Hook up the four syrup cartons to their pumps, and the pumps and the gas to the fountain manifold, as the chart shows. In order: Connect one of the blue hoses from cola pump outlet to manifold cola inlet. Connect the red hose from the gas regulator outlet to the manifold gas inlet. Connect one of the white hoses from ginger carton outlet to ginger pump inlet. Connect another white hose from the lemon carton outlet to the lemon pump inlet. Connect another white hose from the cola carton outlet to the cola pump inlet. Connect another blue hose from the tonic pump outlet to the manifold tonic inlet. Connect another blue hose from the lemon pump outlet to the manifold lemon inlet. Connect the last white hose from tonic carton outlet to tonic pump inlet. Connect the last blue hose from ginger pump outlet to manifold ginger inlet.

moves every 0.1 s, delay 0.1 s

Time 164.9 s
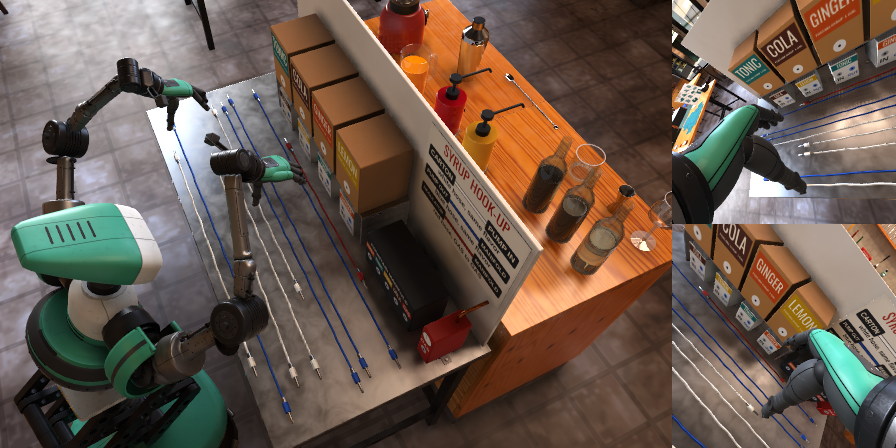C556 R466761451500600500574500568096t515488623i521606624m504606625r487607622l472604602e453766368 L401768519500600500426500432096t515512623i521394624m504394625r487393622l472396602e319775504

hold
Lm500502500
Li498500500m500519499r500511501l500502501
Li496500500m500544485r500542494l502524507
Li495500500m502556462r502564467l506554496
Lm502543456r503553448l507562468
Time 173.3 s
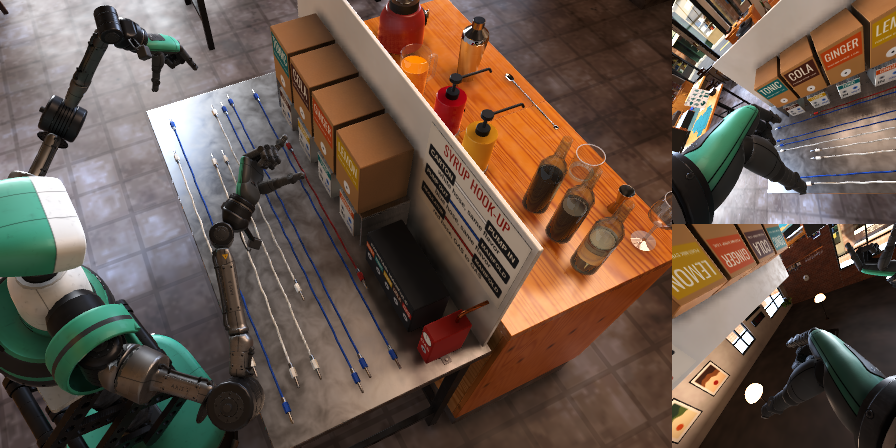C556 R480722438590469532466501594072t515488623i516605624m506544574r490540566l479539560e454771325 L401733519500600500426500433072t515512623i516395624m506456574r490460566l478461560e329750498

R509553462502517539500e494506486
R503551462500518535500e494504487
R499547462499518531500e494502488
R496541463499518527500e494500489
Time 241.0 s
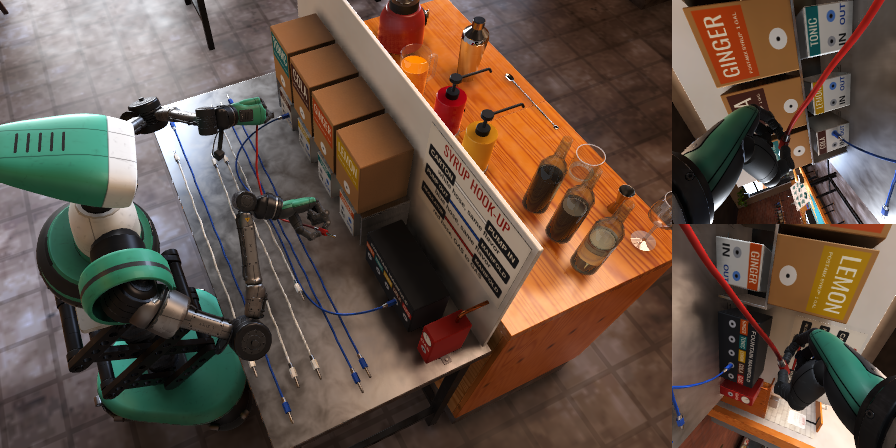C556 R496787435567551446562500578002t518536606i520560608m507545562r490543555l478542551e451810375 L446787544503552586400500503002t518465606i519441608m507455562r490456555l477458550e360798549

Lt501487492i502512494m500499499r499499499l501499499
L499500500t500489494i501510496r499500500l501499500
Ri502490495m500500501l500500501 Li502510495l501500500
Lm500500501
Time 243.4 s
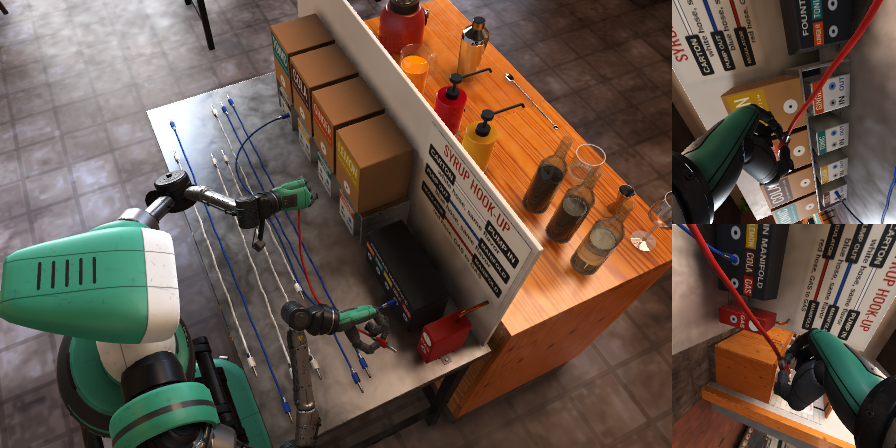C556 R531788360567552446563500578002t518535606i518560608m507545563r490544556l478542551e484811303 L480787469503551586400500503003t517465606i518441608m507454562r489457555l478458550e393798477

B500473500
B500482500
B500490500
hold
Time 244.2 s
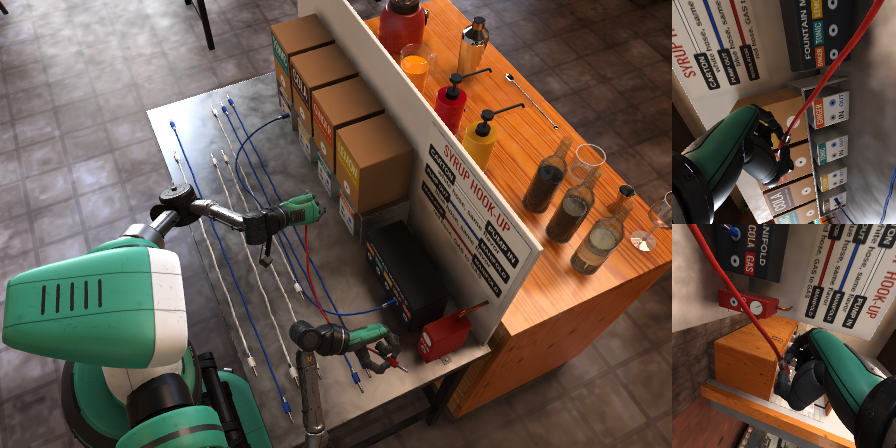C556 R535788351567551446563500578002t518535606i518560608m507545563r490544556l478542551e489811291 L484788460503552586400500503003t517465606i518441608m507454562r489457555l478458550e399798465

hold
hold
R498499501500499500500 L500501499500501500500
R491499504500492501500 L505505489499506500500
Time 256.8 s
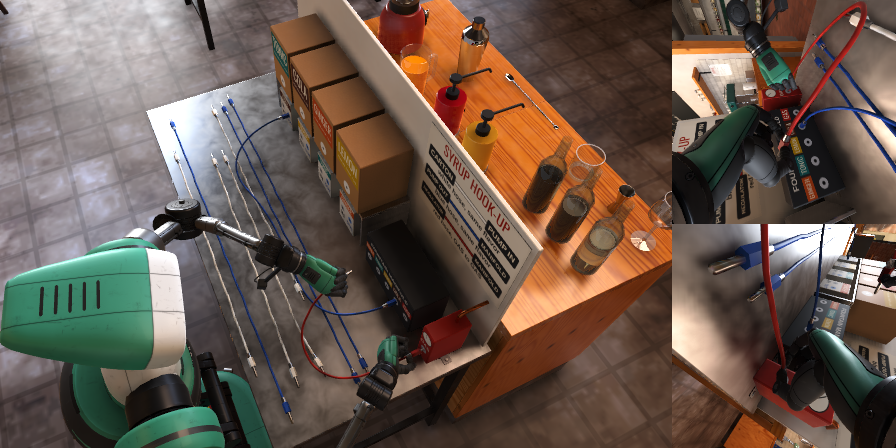C556 R552835375580553527459517590000t520535607i519555608m507544563r490541556l478542551e477819275 L507811416562564545441500581002t517465606i518441608m507455562r490457556l478458550e400807460

R515500506 L502501501
R514500505
R514500504
L503502501500500500500
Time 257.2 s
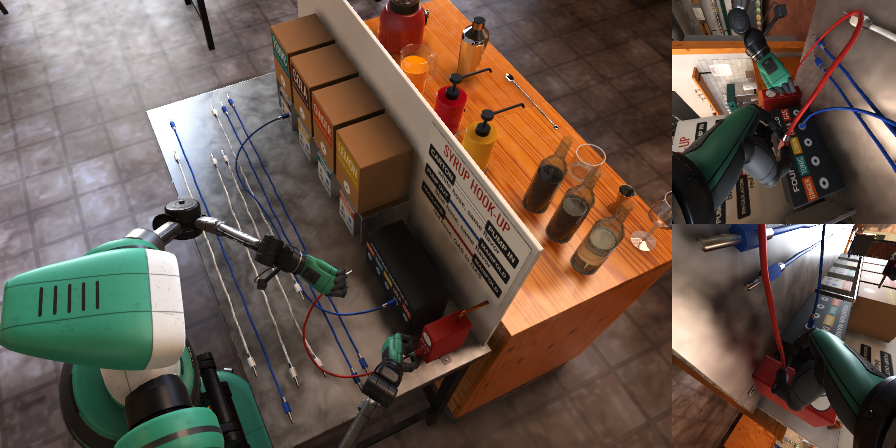C556 R554835376580553527459517589001t521534606i519555607m507545562r490543556l478542551e479819277 L507811416562564545441500581002t517465606i518441608m507455562r490457556l478458550e400807460

hold
hold
R508501501 L503501502
R504501499
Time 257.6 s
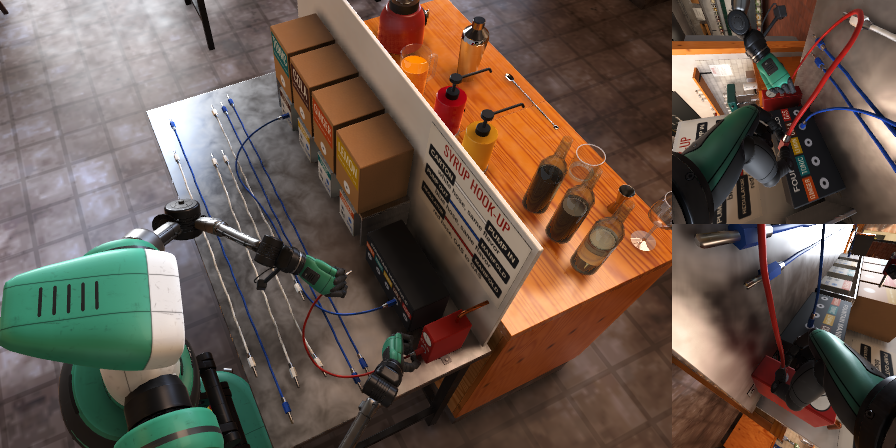C556 R554835376580553527459517589001t522534606i519555607m507545562r490543556l478542551e479818277 L507811416562564545441500581002t517465606i518441608m507455562r490457556l478458550e400807460

R499501498
R496501497t500523485i505479485 L502501499
R496501497t499517490i503486490m500499503r500499502l500499501 L505500492502502501500
R497501498500500500500t497502496i500501496m500498507r500498506l501498505 L510500483505504503500
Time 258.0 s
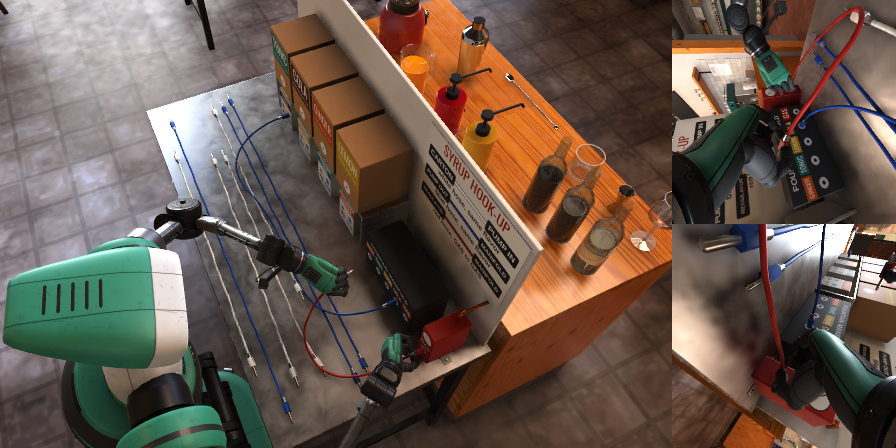C556 R554835376581552527459517590000t521535607i519555609m507545562r490543556l478542551e478819276 L508811416562564545441500581002t517465606i518441608m507455562r490457556l478458550e400807460

R498501499t497493498i499511498m500499507r500499506l501498506 L519500470508506504500
R499500499t497491499i498513499m500499508r500498508l501498507 L526501460510508505500
Rt498490501i498513501m500498504r500499505 L529502455511509506500t501488493i502512493
R500497500t499495501i499505501m499500504 L528502457511509506500t502486492i503514492
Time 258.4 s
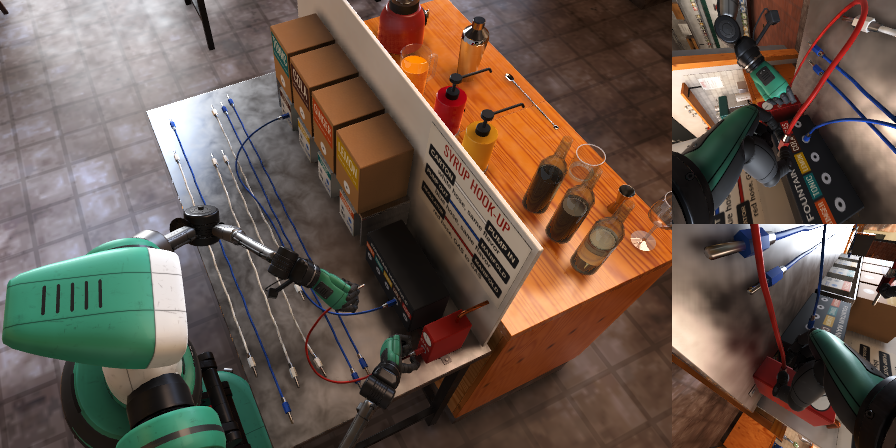C556 R553835375581552527459517590008t518530605i518564607m507544570r490541562l479540557e478819275 L516812405562563546449488585002t517465606i518441608m507455562r490457556l478458550e415807453

R499495500r500500502l500500501 L522501467509507505500t502484490i503516490
R497491499i500499500r500500501 L514500478505505503500t502481489i504517488
R492487496500501500500 L506500489502503501500t502479487i504519487
R486483491500502500500 Lt503478485i504521484
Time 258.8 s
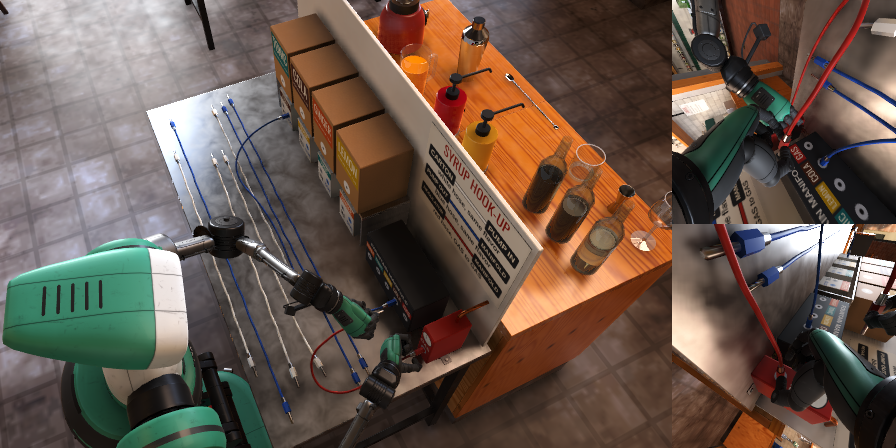C556 R553833375581552527459517590016t517525606i517569608m506543574r490540566l479539559e478818275 L526813390562561548459473587002t517465606i519441608m507455562r490457556l478458550e431803442

R477483484501505501500e487502482 Lt503481489i504518488
R471485477502509501500e481504477 Lt502486492i503514491m500499499r500499499
R475485473502513502500e481503478 Lt501489494i502510494
R483484472502515502500e484502483 Lr500500499
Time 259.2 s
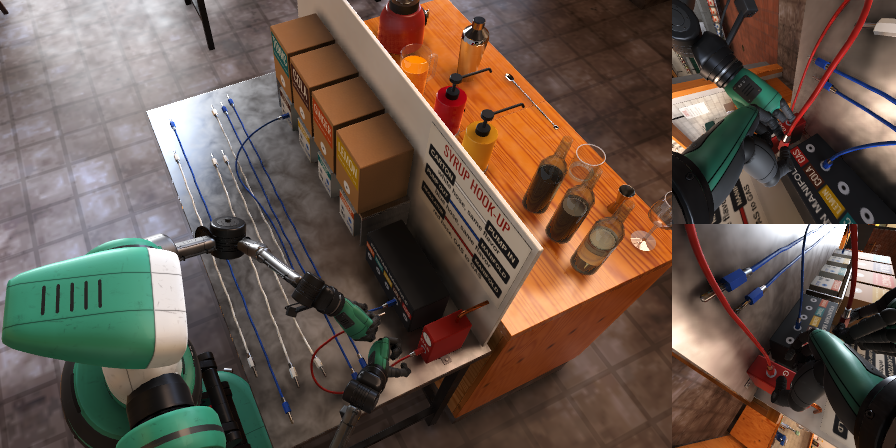C556 R544826368582552521466515593016t517525606i517569608m506543574r490540566l479539559e473819267 L526813389563561548460472587002t517465607i518441608m507455562r490456556l478458550e432803442

R492483473503517502500e488502489 Lr500501500
R499482473503518503500e492503494
R502481474503518503500
R502481474503519503500
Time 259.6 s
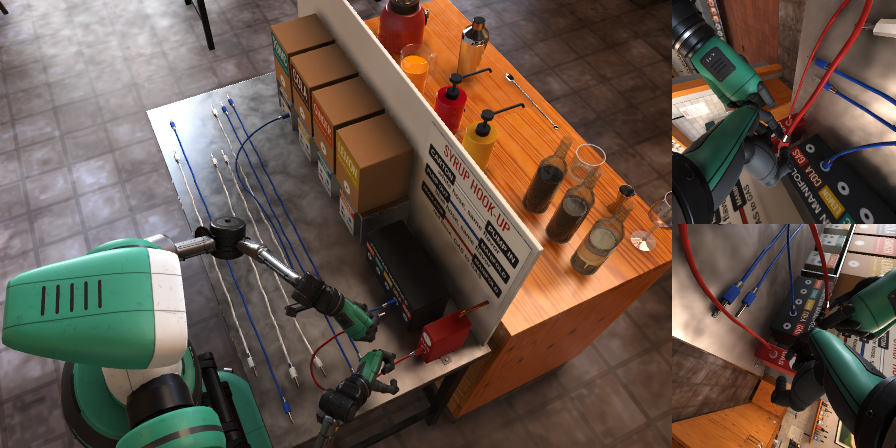C556 R539819355583555504489510599016t517525606i517569608m506543574r490540566l479539559e468819262 L526813389563561548460472588003t517465606i518441608m506454561r490457555l478458550e432803442

R502481474503519503500 Lt502489494m500501501
R502481474503518503500
R502481474503518502500
R503481473503519502500
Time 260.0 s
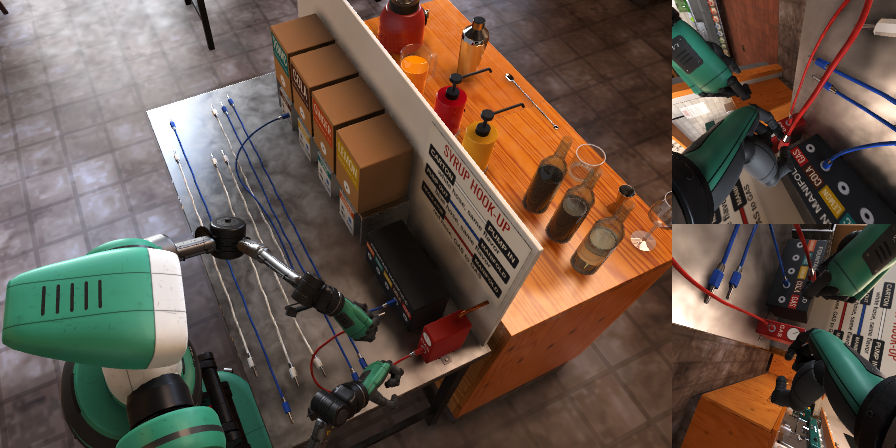C556 R540812345580559487512506599016t517525606i517569608m506543574r490540566l479539559e467820262 L526813389563561548460472588003t517465606i518441608m507455562r490457555l478458550e432803442

R503480474503519503500
R503480474503519503500
R503481474503518503500
R502481473502518503500
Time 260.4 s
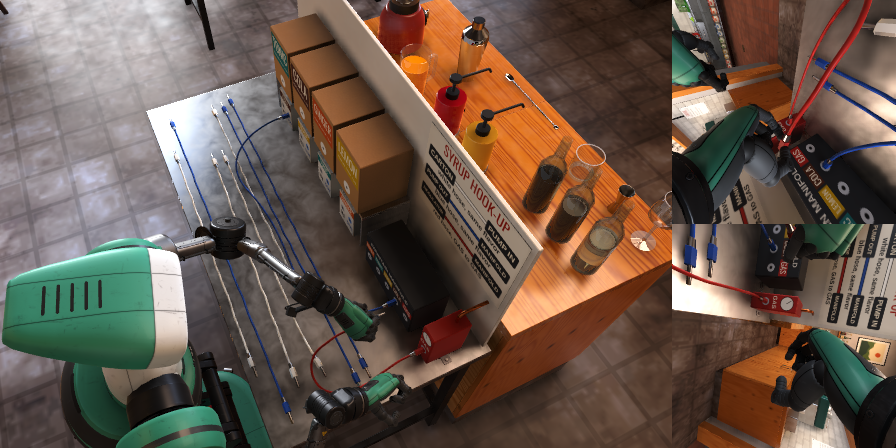C556 R541804332572563470538502592016t517525606i517569608m506543574r490540566l479539559e469819263 L526813389563561548460472587002t517465606i518441608m507455562r490457555l478458550e432803442

R502480473502518503500
R503482475503517502500
R502489485502511501500
hold
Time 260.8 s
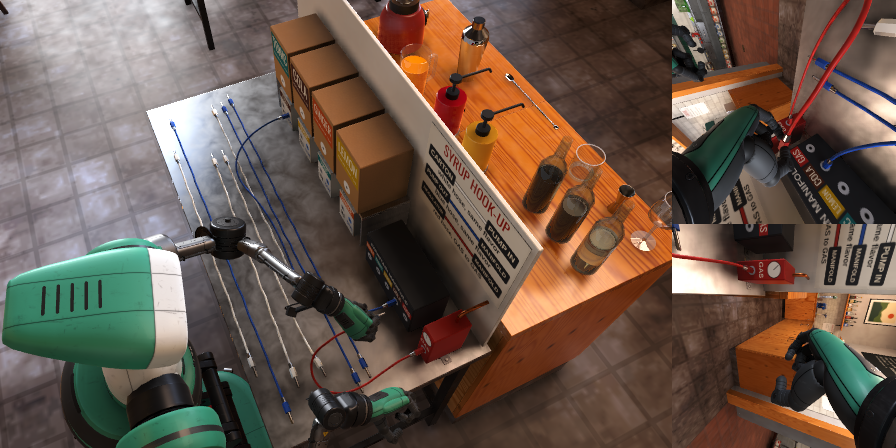C556 R541795319557568454563499577016t517525606i517569608m506543574r490540566l479539559e474817265 L526813389563561548460472587002t517465606i518441608m507455562r490457555l478458550e432803442

R500499500
hold
L501502501500500501500
L506515503499499503500
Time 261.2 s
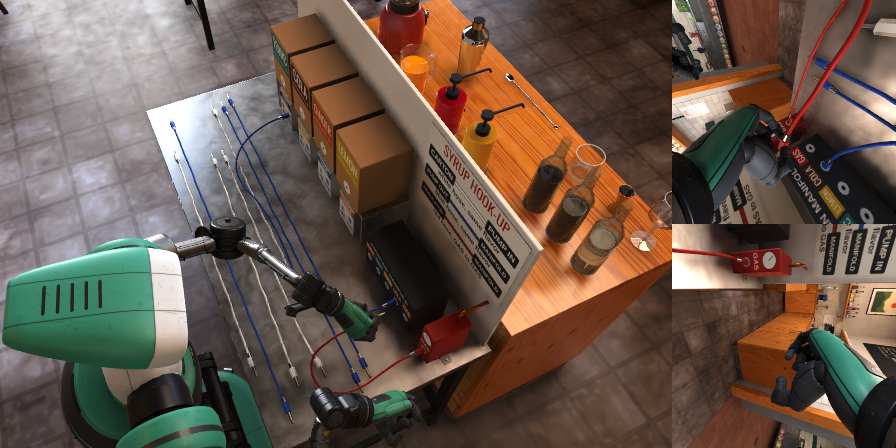C556 R542795318555568452566499575016t517525606i517569608m506543574r490540566l479539559e475816266 L526813389563561548460472587002t517465606i518441608m507455562r490457555l478458550e432803442

L512529506497498506500
L515535508497498507500
L515535508497499506500t501488494i502512493
L514531507497499505500t502486492i503514491
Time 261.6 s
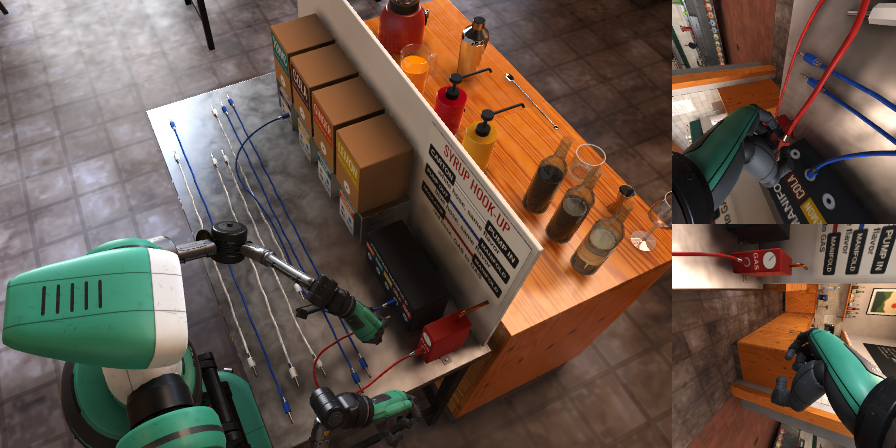C556 R542795318555568452566499575016t517525606i517569608m506543574r490540566l479539559e475816266 L531823392557567547460472587002t517465606i518441608m507455562r490457555l478458550e432805440

L514525507498499504500t502484491i503515490
L514516506t503481489i504517488
L512509506t503479487i504519487
L507504503500500500500t503480488i503519487
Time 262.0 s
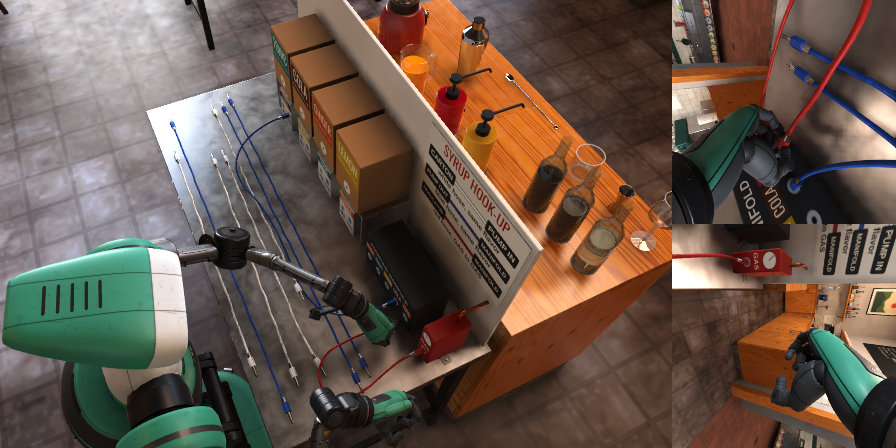C556 R542795318555568452566499575016t517525606i517569608m506543574r490540566l479539559e475816266 L538835395552572546461472588002t518465607i519441608m507455562r490457555l478458550e434806436

L502501501t502484491i503515491m500499499
Lt501489494i502511494r500499499
hold
L500499500r500499500
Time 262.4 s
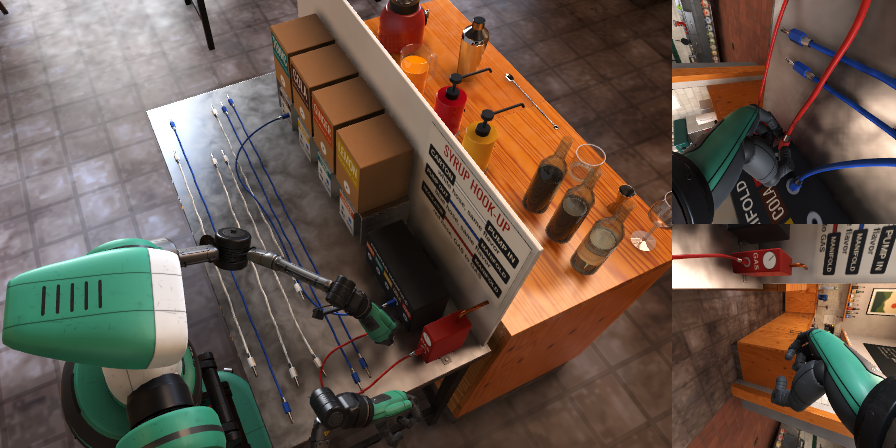C556 R542795318555568452566499575016t517525606i517569608m506543574r490540566l479539559e475816266 L539836396552572546461472588003t518465607i518441608m507454562r490456555l478458550e435806435

L504499501i502510494m500501501
L507499502
L508499503
L508499503
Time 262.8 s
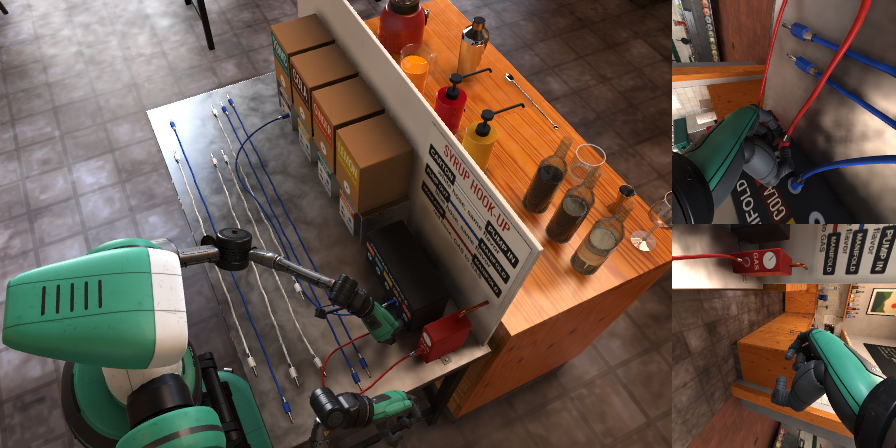C556 R542795318555568452566499575016t517525606i517569608m506543574r490540566l479539559e475816266 L541836396552572546461472588002t518465607i518441608m507455562r490456555l478458550e436805435

L508499503
L507500503
L504500502
hold
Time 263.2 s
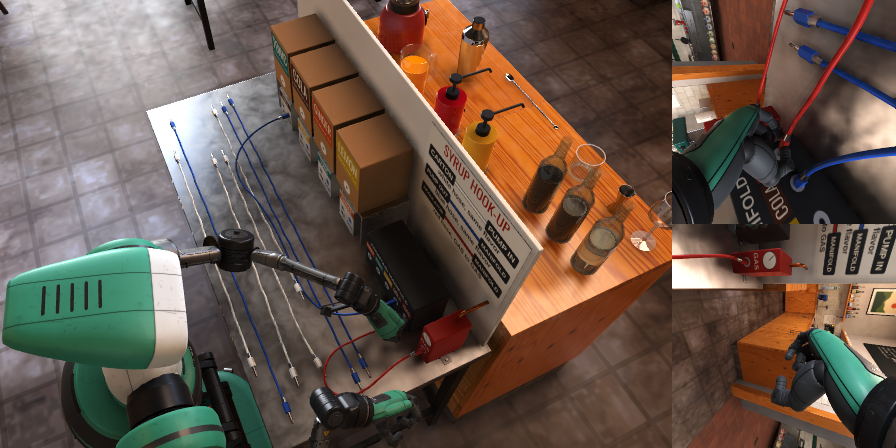C556 R542795318555568452566499575016t517525606i517569608m506543574r490540566l479539559e475816266 L544836398552572546461472588002t518465607i518441608m507455562r490456555l478458550e437804433

hold
hold
L503500502500501499500
L505500503500502498500
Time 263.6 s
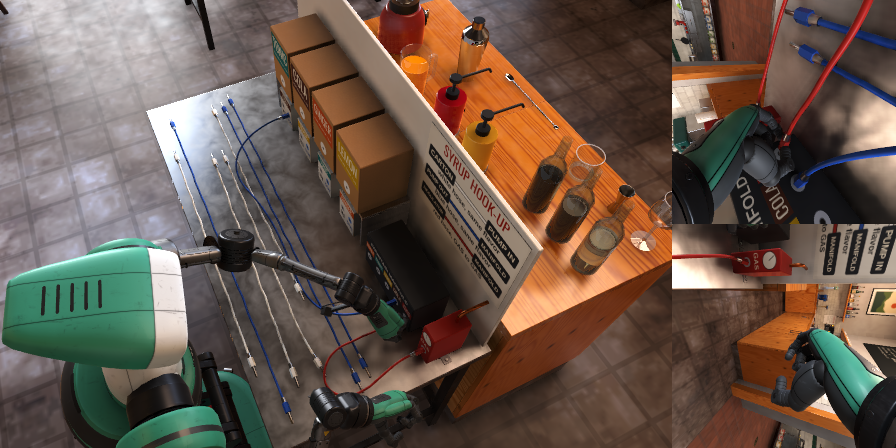C556 R542795318555568452566499575016t517525606i517569608m506543574r490540566l479539559e475816266 L544836398552572546461472588002t518465607i518441608m507455562r490456555l478458550e437804433

L507499504501502498500t500488493i502511493r500501500
L508500505t500486492i503513492
L506500505501501499500t500484491i503515491
Lt501481489i504517489
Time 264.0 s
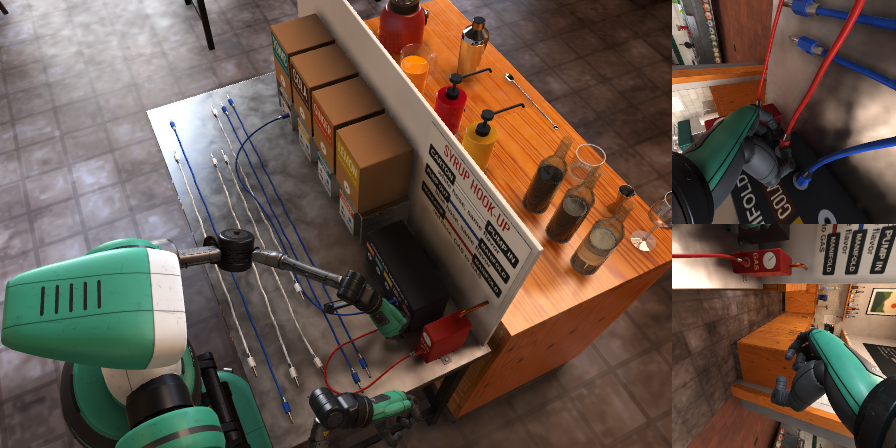C556 R541794318555568452566499575016t517525606i517569608m506543574r490540566l479539559e475816266 L546836399555570545463472588002t519465606i520441608m507455562r490457555l478458550e438804433

R500500500 Lt501480488i502519488
L502500501t501478485i503521486
hold
hold
